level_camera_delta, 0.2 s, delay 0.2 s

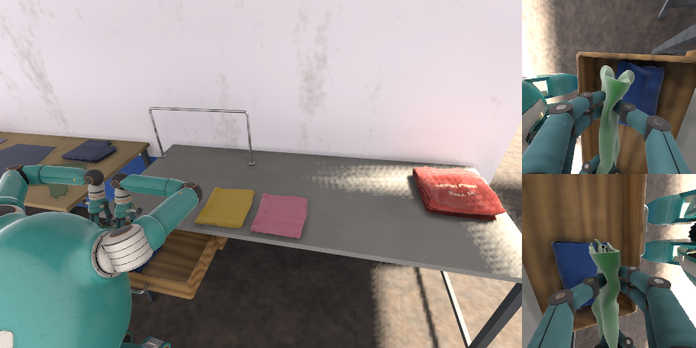R -611 820 828, -7 96 -26, -23 -27 -93, 7, tips 0 -10 145, 12 14 146, -12 14 147. L -737 818 861, -8 96 -27, 23 28 93, 6, tips 0 12 145, 12 -12 147, -12 -11 147. Base. Camera 1683, -3 55 83, 100 6 0

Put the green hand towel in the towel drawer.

R498540493489500502493t500512495i500492497m500489496 L497540493489500503494t500488495i500509497m500511496 B500500500
